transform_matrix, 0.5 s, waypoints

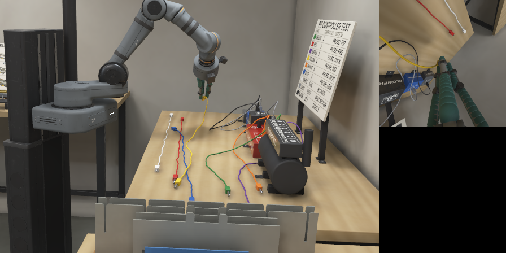R 412 439 1007, -23 59 -78, -97 -19 14, 16. Base. Camera 1033 -1457 1347, -33 92 -23, 94 34 3
matrix: 0.068 -0.971 -0.231 0.412 -0.786 -0.195 0.587 0.439 -0.615 0.141 -0.776 1.007; gripper: 0.016
base: 0.000 0.000 0.000

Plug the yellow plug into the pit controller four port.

matrix: 0.476 -0.879 0.025 0.505 -0.852 -0.454 0.261 0.357 -0.218 -0.146 -0.965 1.061; gripper: 0.000
